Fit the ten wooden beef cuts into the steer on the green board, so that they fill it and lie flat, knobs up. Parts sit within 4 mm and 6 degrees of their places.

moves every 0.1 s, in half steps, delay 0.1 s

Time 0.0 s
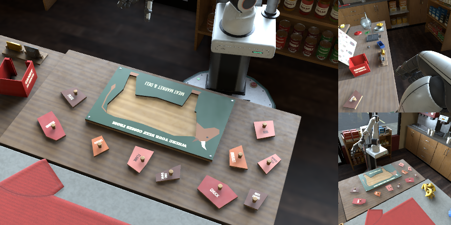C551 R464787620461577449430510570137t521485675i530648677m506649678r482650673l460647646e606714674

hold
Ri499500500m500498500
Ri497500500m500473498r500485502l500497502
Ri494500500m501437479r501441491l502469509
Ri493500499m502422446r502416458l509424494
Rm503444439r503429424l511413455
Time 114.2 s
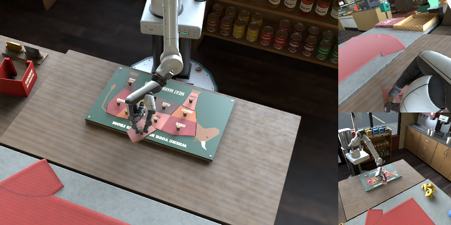C551 R473848515503567426400500496003t521547677i523580678m509564590r486560580l469559573e499733635

R504500566500538500500
R503500565500538500500
R502500562502538501500
R502500562502538501500
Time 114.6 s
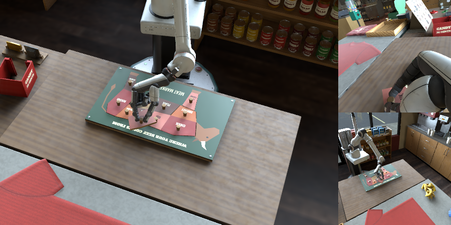C551 R473848529483567428403501524003t521547677i523580678m509564590r486560580l469559572e505732637

R502500562502538501500
R502500562502538501500
R502500562502538501500
R502502562500538500500
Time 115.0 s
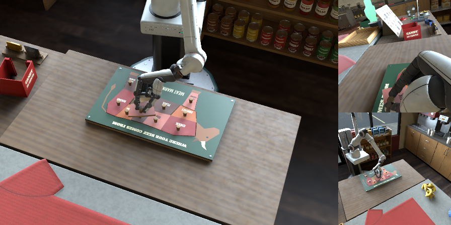C551 R473848543463567436413500550003t521547677i523580678m509564590r486560580l469559572e510733637

R502504559500536500500
R501510558502536501500t503515496r499501499l500501500
R500516552502534501500
R499526541500526500500
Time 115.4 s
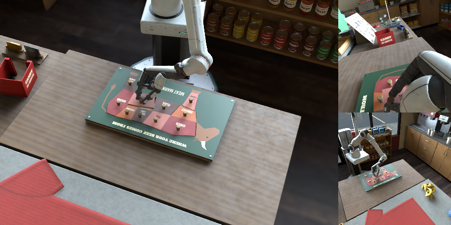C551 R473850556448567448429500571003t522547677i523580678m509564590r486561579l469559572e513735636

R498532530500518500500
R499524517502510501500
R498510506
R497502503
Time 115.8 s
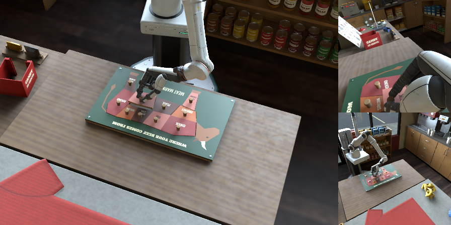C551 R472856561442567454438500578003t522547677i523580678m509564590r485561579l469560572e514739632

hold
hold
R498506506501500496500
R497510510502500491500
R498510509
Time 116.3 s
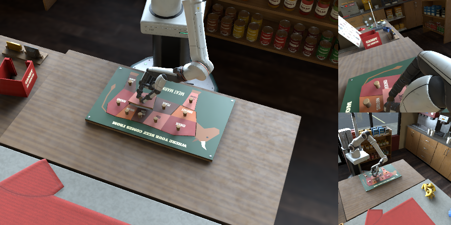C551 R472857561443568454438500578003t522547677i523580678m509564590r485561579l469560572e514739632

R499508504
R500508500
R500506500
R502504501500498500500
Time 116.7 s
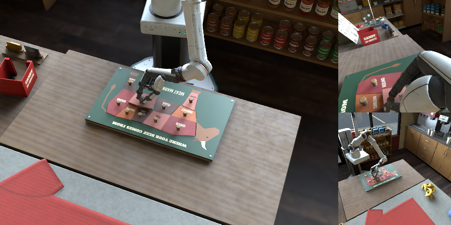C551 R472859562445570455438501578003t522547677i523580678m509564590r485561579l469560572e514740631

R503502500
R500504500
R499504502
R497506503
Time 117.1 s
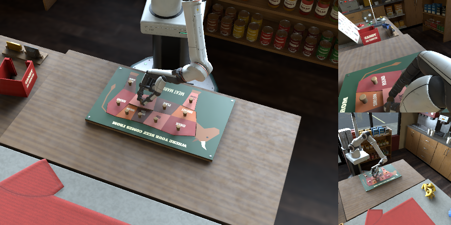C551 R473860562445570454437501578004t522547677i523580678m509564589r485561579l469560572e514740631

R499506504
R499504504
hold
R499500502t501516495
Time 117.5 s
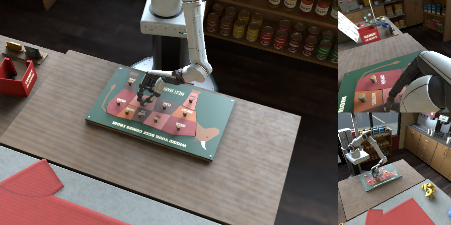C551 R473862562445570454437501578004t522547677i523580678m509564589r485561579l469560572e514741630

hold
Rt501512496i502489496
R499498502t500504499i500496499
Rt500499500i500501500
R499496502t500499500i500501500
R499492502t500498500i500502500
R499476504t500498500i499502500
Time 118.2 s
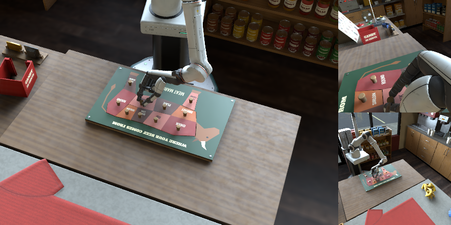C551 R473862562445570454437501578006t522545677i523582679m509564589r485561579l469560572e514741630

R502458507t500495500i499507500m500499502r500499502l500499502
R505438512t500491500i499513500m500501505l500500504
R506426518499500502500t500486500i499517500m500499506r500497508l501498505
R504418529t499484500i499518500m499499511r500498506l502497508
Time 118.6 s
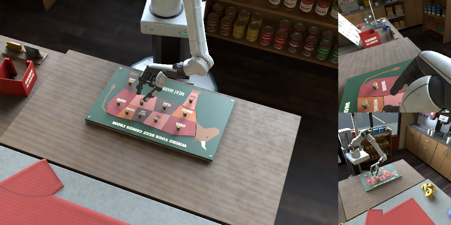C551 R474851563445570454437501577018t522538677i522591679m509564593r485560582l468559575e514736635

R503418537499500504500t500483500i500517500l501498505
R503426537t500483500i500517500m500500507r500500503
R503438534499502504500t500482500i500517500m500500503r500500503l500500502
R501452527t500482500i500518500m500500503
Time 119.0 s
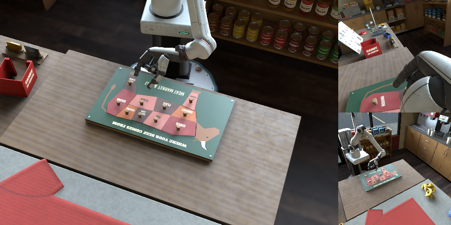C551 R475835571444568453436501577049t522517677i521613679m509562603r486558588l469557581e512725647

R499466520499502504500t500482499i500518499r500500503l501500502
R498484512t500482499i500517499r500500503l501499502
R499496504t500484499i500513500r500500503
Rt500487499i500512499
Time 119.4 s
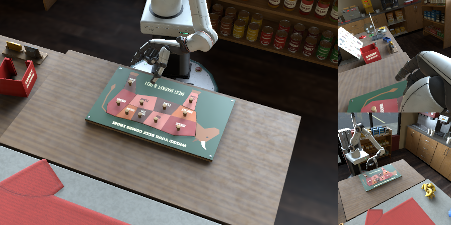C551 R475829574443567453437500577084t521494676i521637678m509562605r486558592l469556584e511721653

Ri500509498
hold
hold
hold
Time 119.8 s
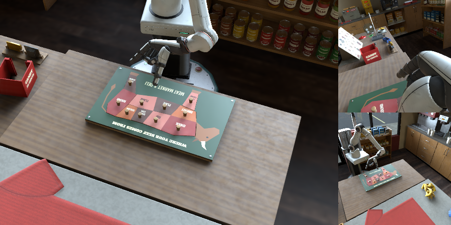C551 R475829574442567453437500577098t521485675i521645677m509562605r486558593l469556584e511722653

hold
hold
hold
hold
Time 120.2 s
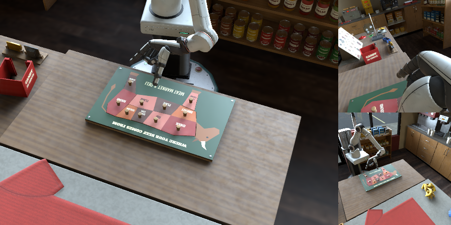C551 R475829574442567453437500577098t521485675i521645677m509562605r486558593l469556584e511722653

hold
hold
hold
hold
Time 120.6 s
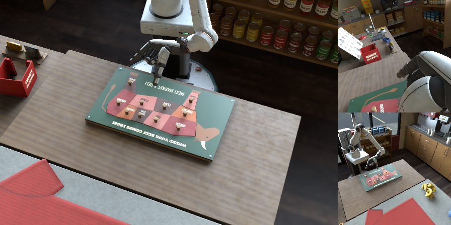C551 R475829574442567453437500577098t521485675i521645677m509562605r486558593l469556584e511722653

done
